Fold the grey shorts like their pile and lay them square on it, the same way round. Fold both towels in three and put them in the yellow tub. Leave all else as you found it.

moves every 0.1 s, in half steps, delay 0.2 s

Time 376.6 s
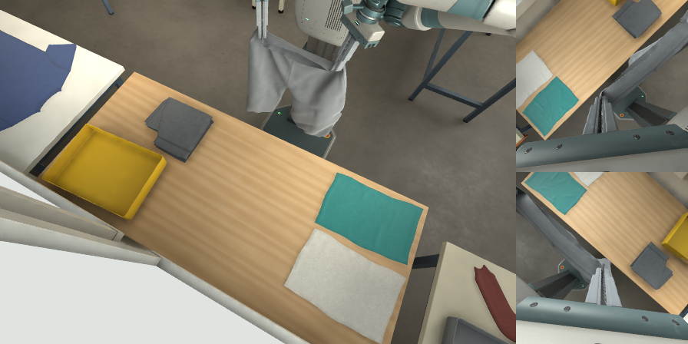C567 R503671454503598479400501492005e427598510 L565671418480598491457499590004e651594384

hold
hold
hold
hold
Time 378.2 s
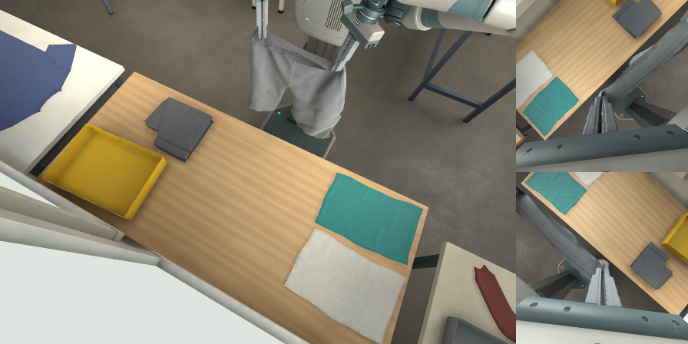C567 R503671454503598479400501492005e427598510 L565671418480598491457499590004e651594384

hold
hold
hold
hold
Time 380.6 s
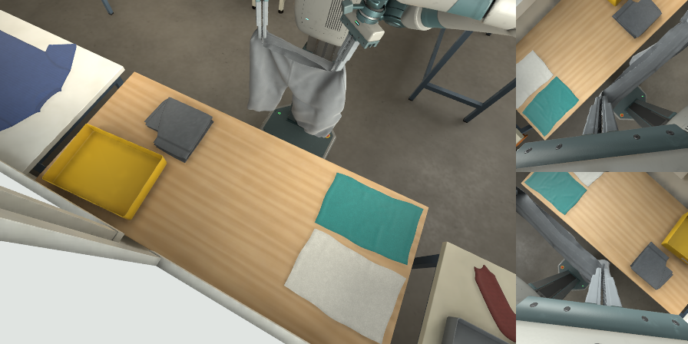C567 R503671454503598479400501492005e427598510 L565671418480598491457499590004e651594384

hold
hold
hold
hold
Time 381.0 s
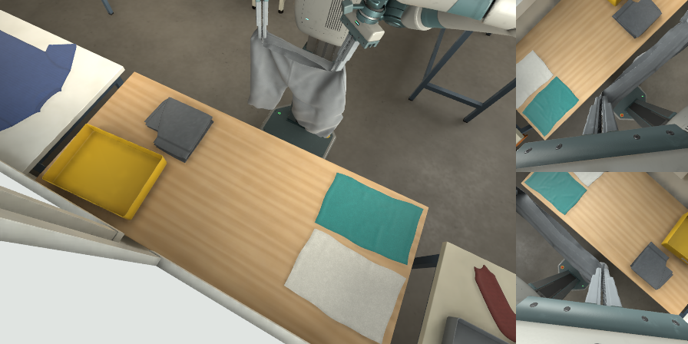C567 R503671454503598479400501492005e427598510 L565671418480598491457499590004e651594384

hold
hold
hold
hold
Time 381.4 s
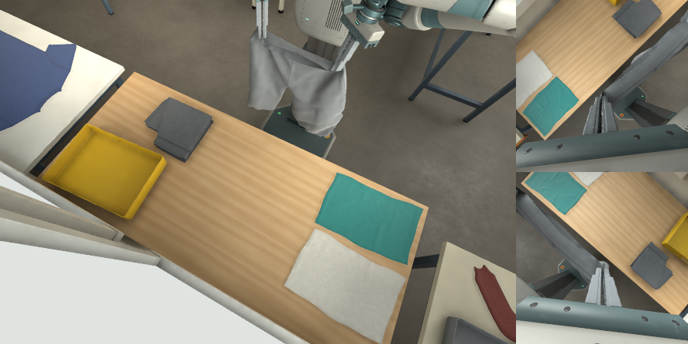C567 R503671454503598479400501492005e427598510 L565671418480598491457499590004e651594384

hold
hold
hold
hold
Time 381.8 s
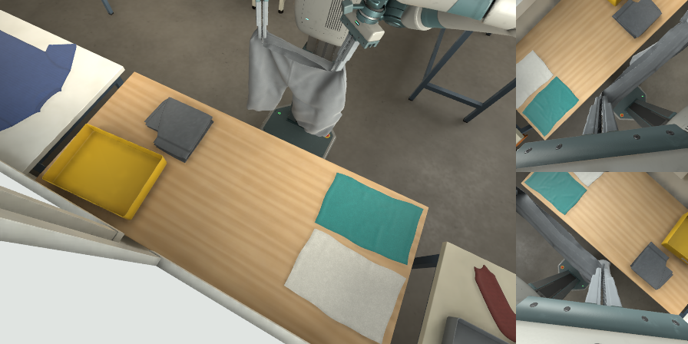C567 R503671454503598479400501492005e427598510 L565671418480598491457499590004e651594384

hold
hold
hold
hold
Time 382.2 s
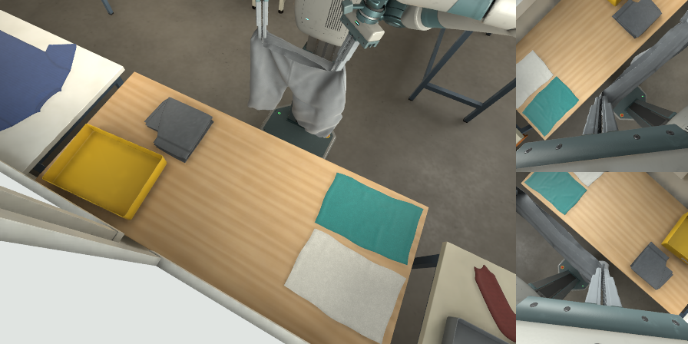C567 R503671454503598479400501492005e427598510 L565671418480598491457499590004e651594384

hold
hold
hold
hold
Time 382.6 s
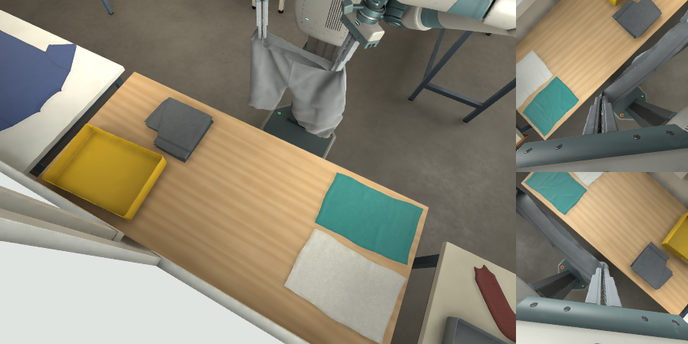C567 R503671454503598479400501492005e427598510 L565671418480598491457499590004e651594384

hold
hold
hold
hold
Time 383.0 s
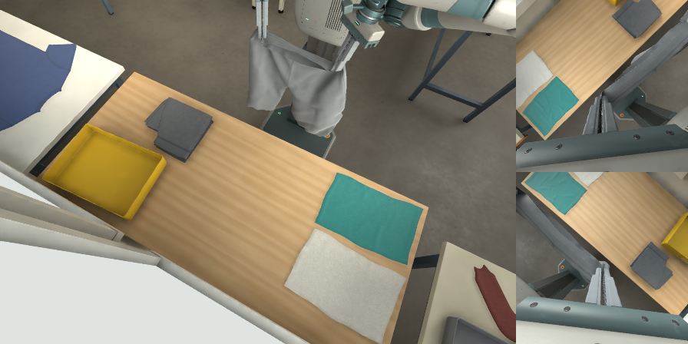C567 R503671454503598479400501492005e427598510 L565671418480598491457499590004e651594384

hold
hold
hold
hold
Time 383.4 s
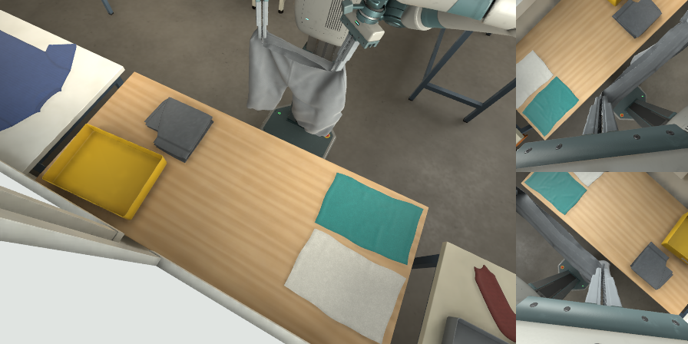C567 R503671454503598479400501492005e427598510 L565671418480598491457499590004e651594384

hold
hold
hold
hold
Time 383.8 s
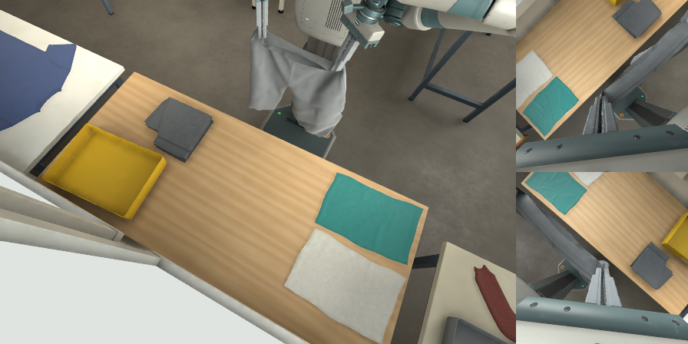C567 R503671454503598479400501492005e427598510 L565671418480598491457499590004e651594384

hold
hold
L504500503
R502504504e501508497 L504504503e497506499
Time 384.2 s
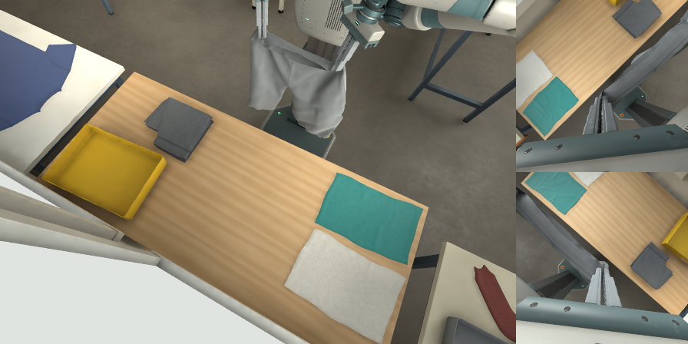C567 R503671454503598479400501492005e427598510 L565671418480598491457499590004e651594384

R502512504e501516497 L504514503e497516499
R500524504e501528497 L504524503e497528499
R500536504e499540498 L504536503e499540498
R499546503e499548498 L504546503e496548497
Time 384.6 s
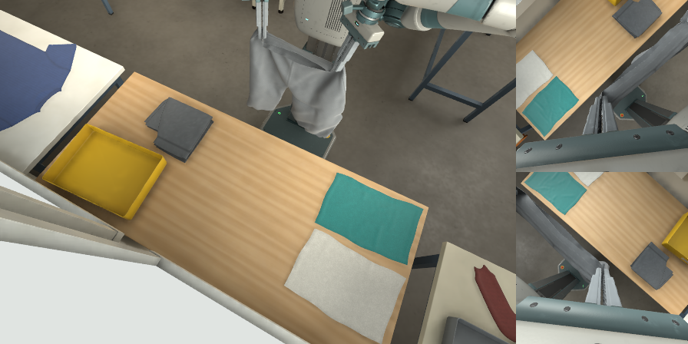C567 R503672454503598479400501492005e427600509 L565673419480598491457499590004e651596384

R502556504e499556494 L504556503e495554496
R502562504e498558492 L503562501e494558494
R502558504e499558494 L503560501e495556496
R500554504e499556498 L504554503e496556497
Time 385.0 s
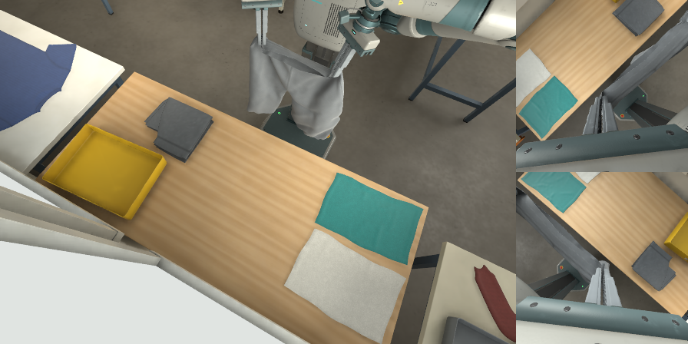C567 R503682454503598479400501492005e427609509 L565682419480598491457499590004e651605383

R500552504e499554498 L504554503e496556497
R500550504e499554498 L505550504e499554498
R500550504e501554497 L504552503e498554496
R502548504e501552497 L504548503e499552498
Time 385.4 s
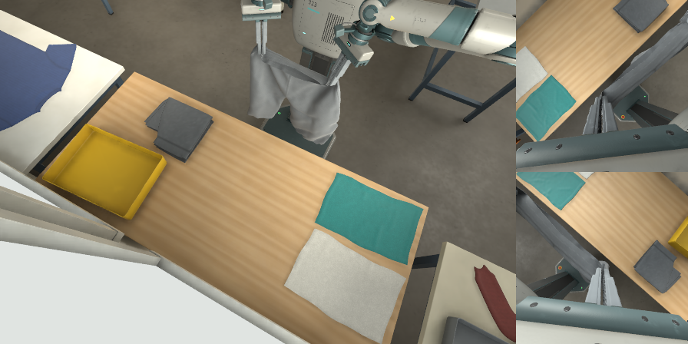C567 R503691454503598479400501492005e427618509 L565691418480598491457499590004e651614383

R502548504e501552497 L504548503e497552499
R502550504e501552497 L504550503e497552499
R500548504e499554498 L504550503e497552499
R500550504e499554498 L504552503e496554497
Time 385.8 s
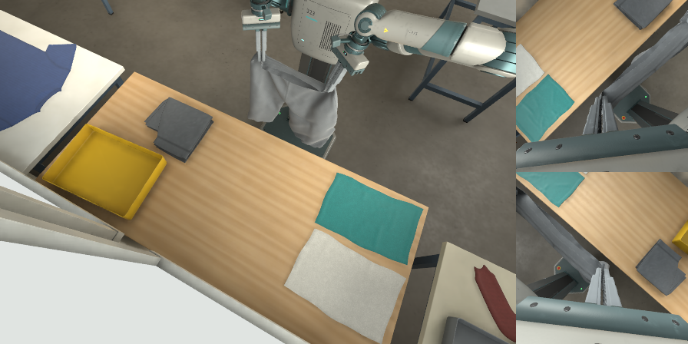C567 R503699454503598479400501492005e427627509 L565700419480598491457499590004e651623383

R500548504e499552498 L504550503e499554498
R499548503e501552497 L504548503e499552498
R501548502e501552497 L504548503e497552499
R502550504e501554497 L504550503e497552499
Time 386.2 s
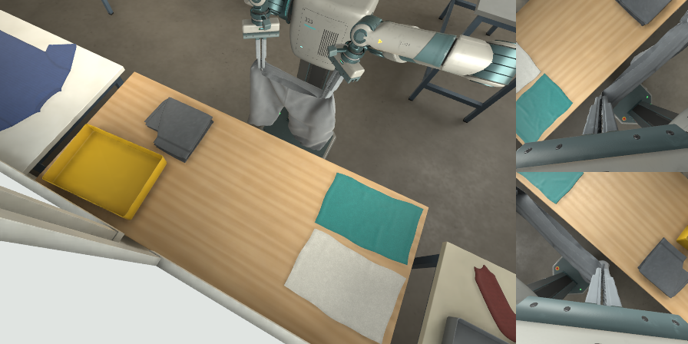C567 R503708454503598479400501492005e427636509 L565709419480598491457499590004e651632383

R502552504e501554497 L503552501e497554499
R500550504e499554498 L503550501e499554498
R500548504e499552498 L503548501e499552498
R500548504e499552498 L504548503e496552497
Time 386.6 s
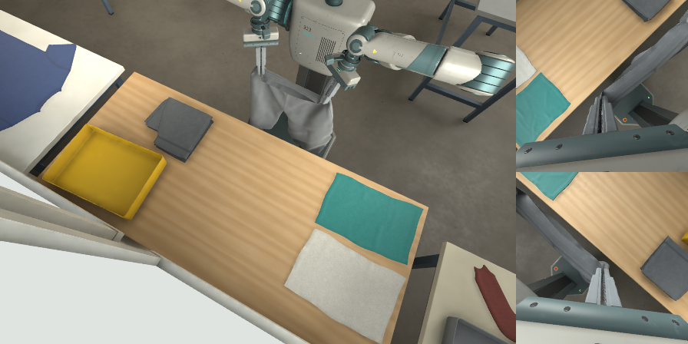C567 R503718454503598479400501491005e427645509 L565719418480598491457499590004e651641383

R500548504e501550497 L504550503e497552499
R499548503e501552497 L504550503e497552499
R501546502e501552497 L504548503e497552499
R501544502e502552499 L504546503e498552501
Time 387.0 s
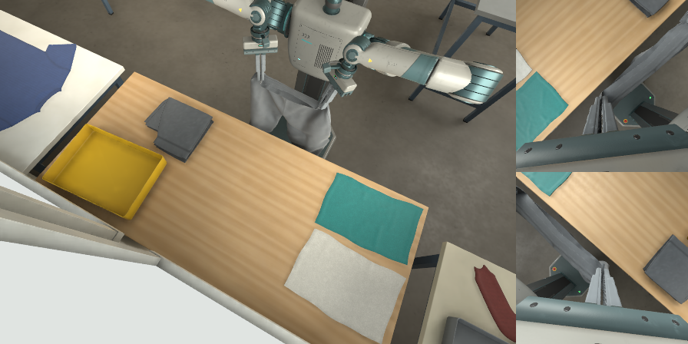C567 R503727454503598479400501492005e427653509 L565727419480598491457499590004e651650383

R502540504e502550504 L504540503e501550502
R500530504e502540504 L504532503e501542502
R500520504e501528502 L503520501e500528500
hold
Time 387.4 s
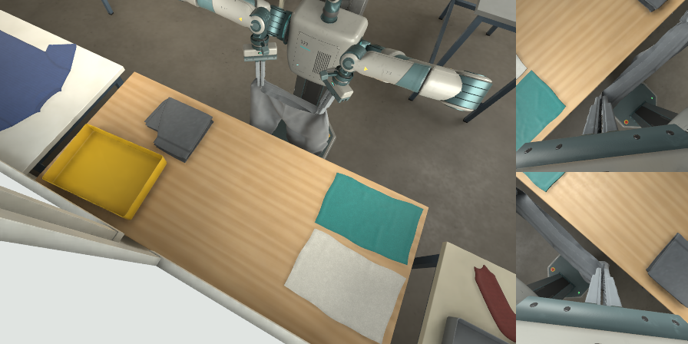C567 R503734454503598479400501492005e427662509 L565735419480598491457499590004e651658384

hold
hold
hold
B502500500
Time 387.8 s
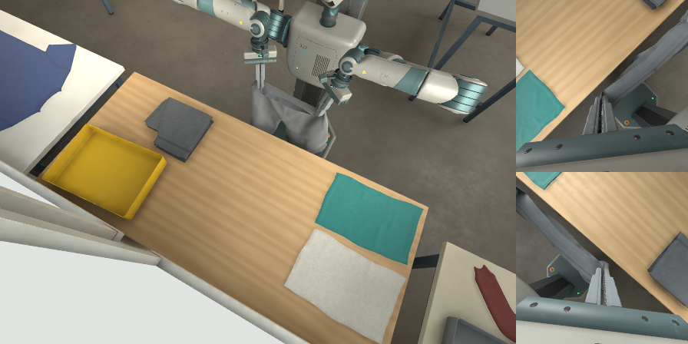C567 R503736454503598479400501492005e427663510 L565736418480598491457499590004e652659384

B510500500
B522499500
B536498500
B546498500
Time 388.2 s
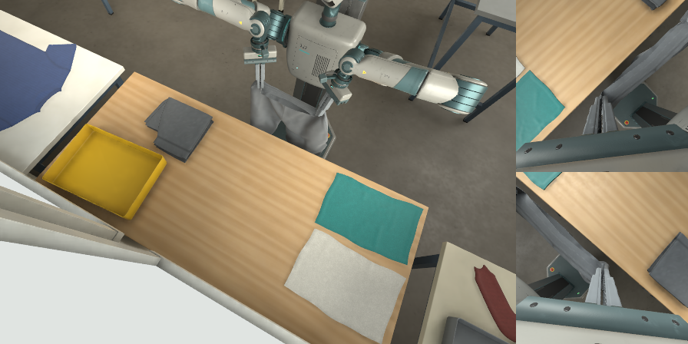C567 R502735453503598479400501492005e425663506 L564735417480597491457500590004e649660380

L498502496 B551498501
B551498501
R504496507 B545499500
B535499500
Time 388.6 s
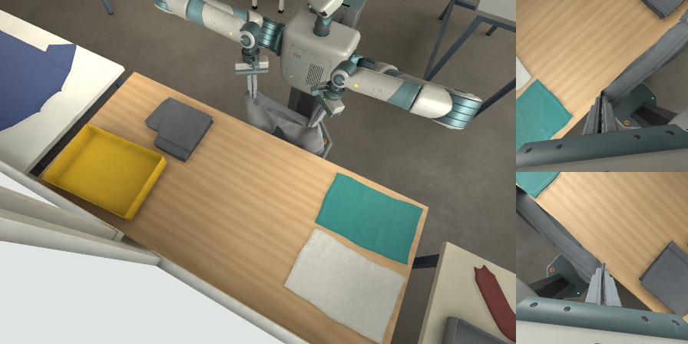C567 R491736435503598480400501491005e415663489 L553736400480598491457499590004e639660363

B522499500
hold
hold
hold
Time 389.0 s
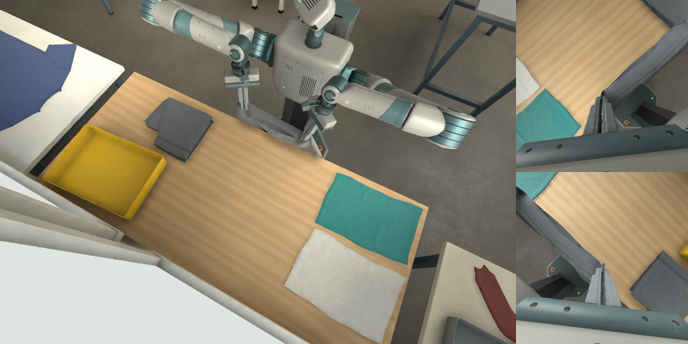C567 R484736424503598480400501491005e409663480 L547736389480598491457499590004e634659355

hold
hold
hold
hold
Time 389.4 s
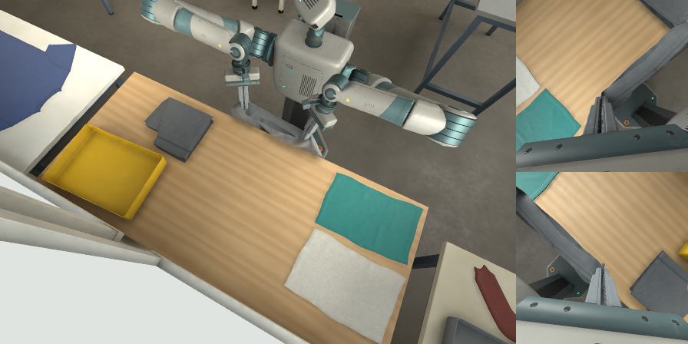C567 R485736425503598479400501491005e409663480 L547736390480598491457499590004e634659355

hold
R502498504500500500500 L502498504500500500500
hold
hold
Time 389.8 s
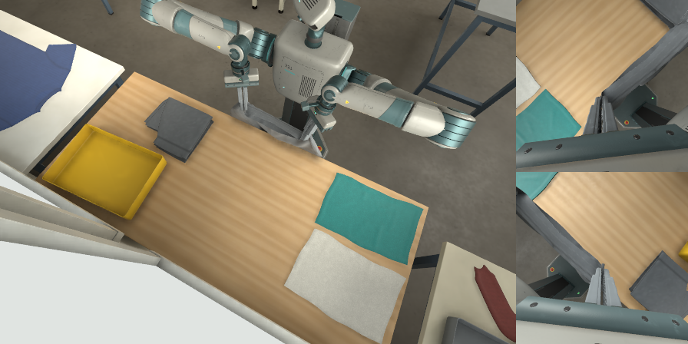C567 R485736425503598479400501492005e409663480 L547736390480598491457499590004e634659355

hold
hold
hold
hold
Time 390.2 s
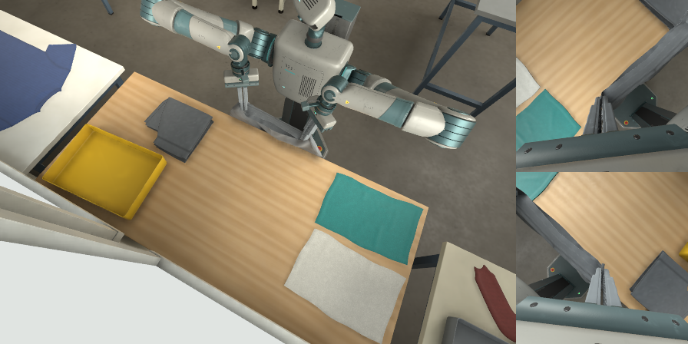C567 R485736425503598479400502492005e409663480 L547736390480598491457499590004e634660355

hold
hold
hold
hold
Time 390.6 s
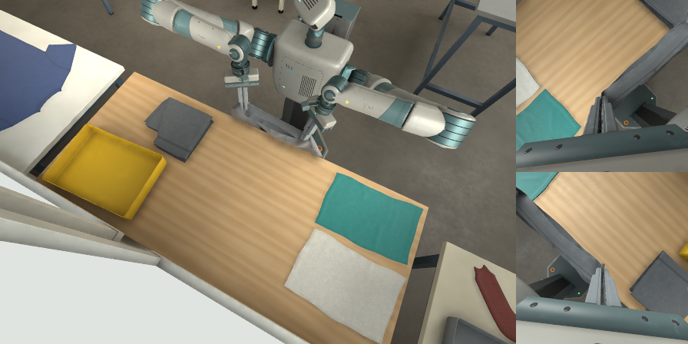C567 R485736425503598479400501492005e409663480 L547736390480598491457499590004e634660355

hold
hold
hold
hold
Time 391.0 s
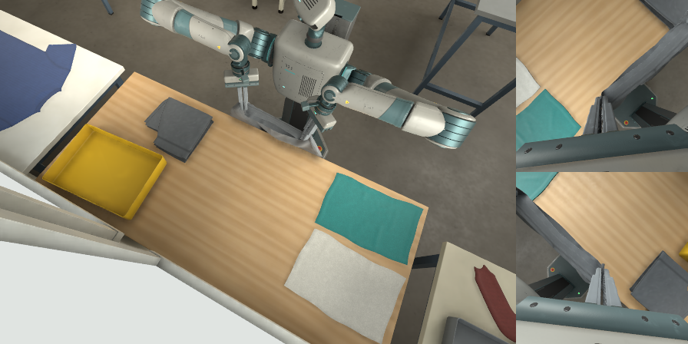C567 R485736425503598479400501492005e409663480 L547736390480598491457499590004e634660355

hold
hold
hold
hold
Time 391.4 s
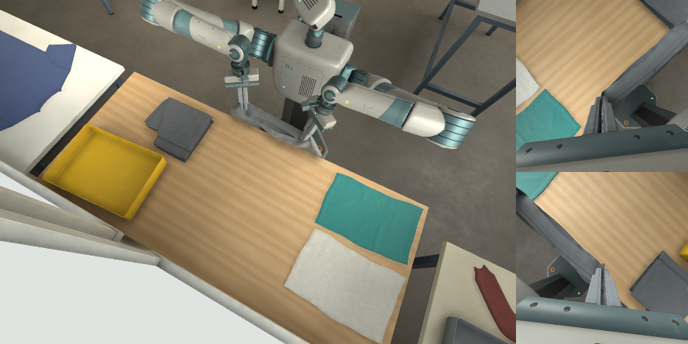C567 R485736425503598479400501492005e409663480 L547736390480598491457499590004e634660355

hold
hold
hold
hold
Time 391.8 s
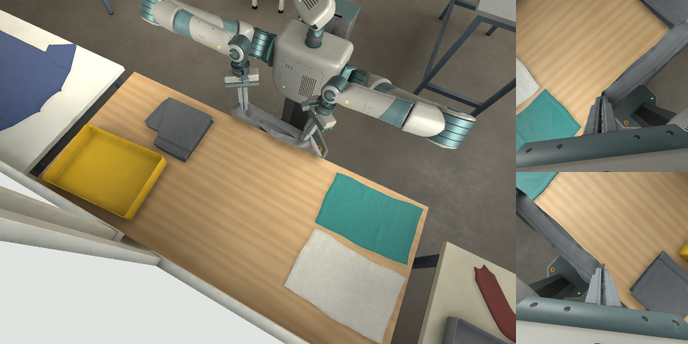C567 R485736425503598479400501492005e409663480 L547736390480598491457499590004e634660355

hold
hold
hold
hold
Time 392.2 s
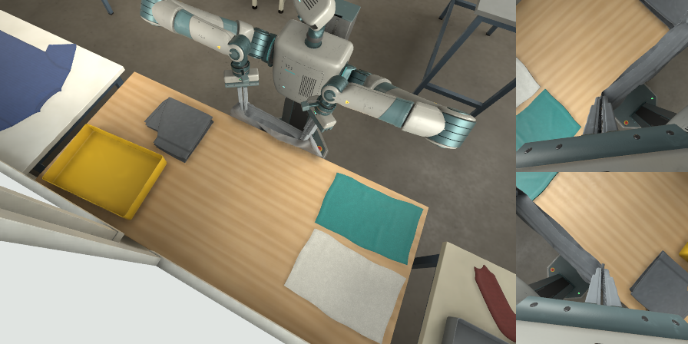C567 R485736425503598479400501492005e409663480 L547736390480598491457499590004e634660355

hold
hold
hold
hold
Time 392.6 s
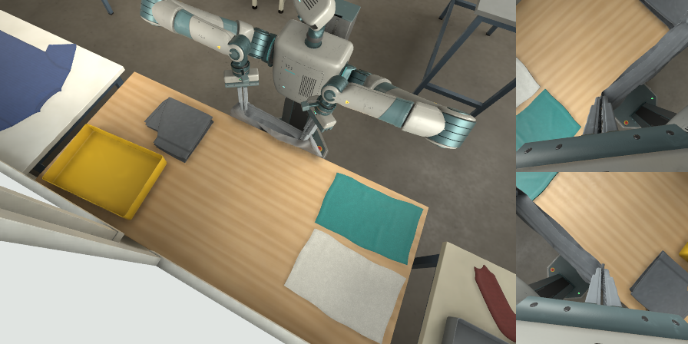C567 R485736425503598479400501492005e409663480 L547736390480598491457499590004e634660355

hold
hold
hold
hold
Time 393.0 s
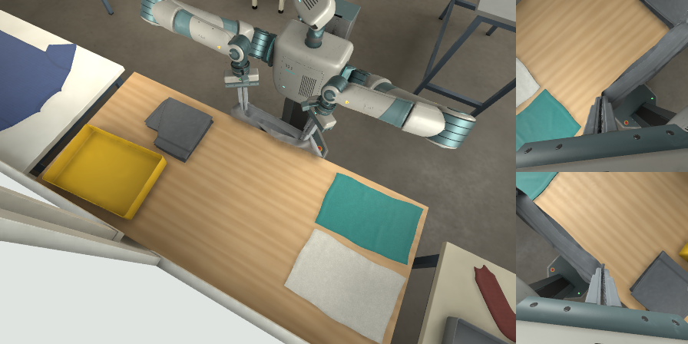C567 R485736425503598479400501492005e409663480 L547736390480598491457499590004e634660355

hold
hold
hold
hold
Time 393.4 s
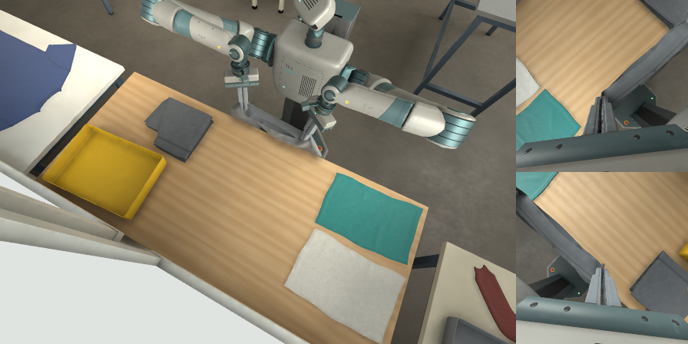C567 R485736425503598479400501492005e409663480 L547736390480598491457499590004e634660355

hold
hold
R493520483504500503500 L497518481500500496500
R487542464508500502500 L491540462502498492500
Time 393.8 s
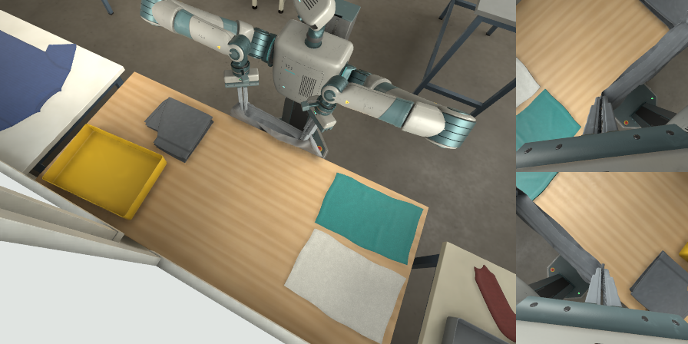C567 R485736425503598479400501492005e409663480 L547736390480598491457499590004e634660355

R480562447511500503500 L485560447505498488500
R477566442511500503500 L483566443505498488500
R479568452506502503500 L485566451502498492500
R482568462 L486566462500498496500
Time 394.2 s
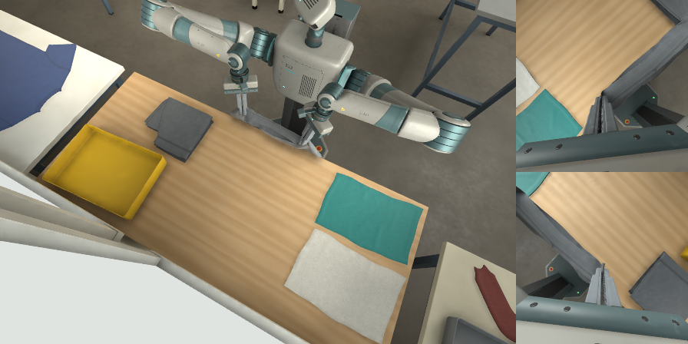C567 R482744417502599485400501492005e409668472 L544745382486599494456499590004e629666350

R484568470e493540467 L485568469e475538475
R484570470499502503500e493540467 L484570470497498499500
R482572471e493542470 L483572468497496499500
R482572471500504500500e492546473 L485572467
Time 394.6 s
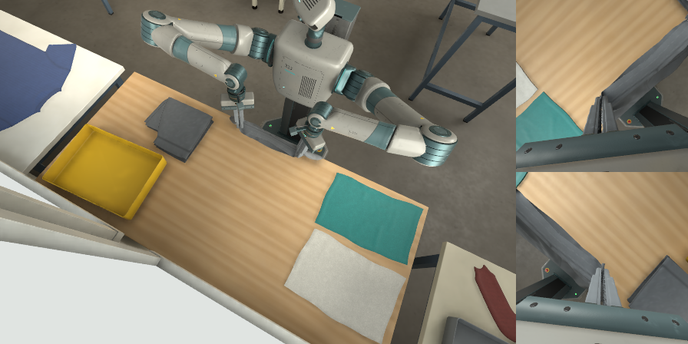C567 R479756411501599486400500493005e408675465 L541756376488599494454500589004e625672345

R481570469 L485572467
R481568469498504501500 L485568467498498501500
R477560462494502501500 L481558460496498505500
R474548453489502501500 L476548452494496510500
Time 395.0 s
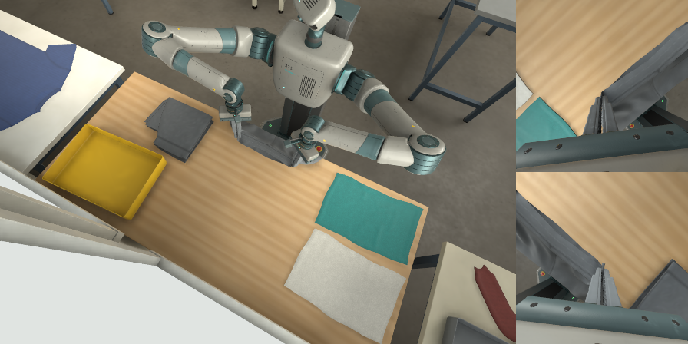C567 R476767406501599486400501495005e406683461 L539767371488599494453500588004e621680341

R469538447487504500500 L472538445492496511500
R469534444485504501500 L471534443492496514500
R468534445484504500500 L470534441491498512500e504534491
R469534444484502500500 L470534441490498515500e505534493
